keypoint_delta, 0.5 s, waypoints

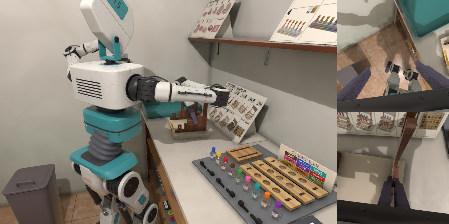R 159 516 1166, 34 94 5, 14 0 -99, 8. L -328 292 1369, 0 100 0, 100 0 -8, 128. Base. Camera 1407, 0 36 93, 100 1 0

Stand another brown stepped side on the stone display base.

R500500500497500526504500474 L500500500 B500500500
